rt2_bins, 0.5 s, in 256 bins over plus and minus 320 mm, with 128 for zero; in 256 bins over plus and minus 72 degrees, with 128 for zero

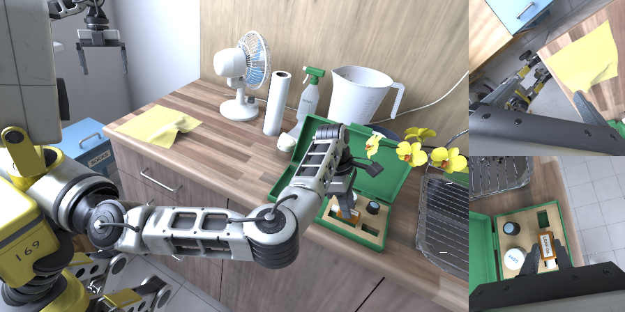R 427 -606 54, 0 -47 -88, -100 0 0, 29. L 403 223 211, -19 -18 -97, 71 -71 0, 110. Base. Camera -138 -557 573, 69 36 -62, 51 -86 7

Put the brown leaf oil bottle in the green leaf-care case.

0 128 128 123 128 128 128 254 128 128 128 128 128 128 0 128 128 128
